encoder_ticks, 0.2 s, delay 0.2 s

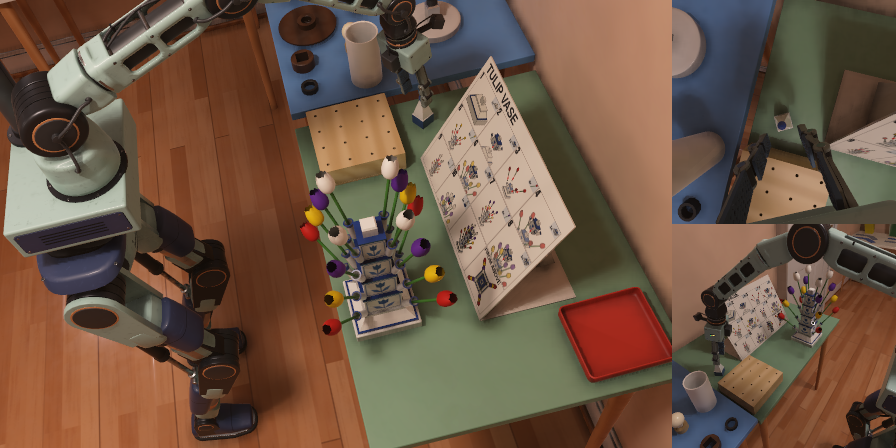R joints -13 66 5 62 -2 43 -14, 688 193 59, 14 9 -99, 50 -87 -1, 49. Torso joints 411. Base. Camera 437 -905 1212, 1 57 -82, 97 -20 -13
1903,2802,2103,2753,2023,2532,1886,49,411,0,0,2048

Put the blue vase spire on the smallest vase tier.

1896,2907,2101,2658,2021,2519,1886,49,411,0,0,2048
